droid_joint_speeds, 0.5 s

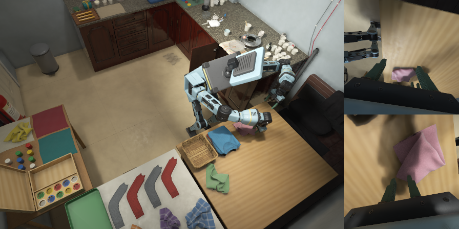R joints 132 -4 -96 60 105 -90 -18, 557 63 835, -10 1 -99, -98 16 10, 29. L joints 135 73 -85 121 113 -86 -40, 430 283 908, 0 -34 -94, 100 0 0, 79. Torso joints 278. Base. Camera 1044 -974 2361, -49 27 -83, 45 89 3

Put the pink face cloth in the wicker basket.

[-0.12, -0.08, -0.10, -0.16, 0.02, 0.09, -0.22, 0.73, 0.00, 0.00, 0.00, 0.00, 0.00, 0.00, 0.00, 0.28, 0.000, 0.000, 0.000, 0.000]
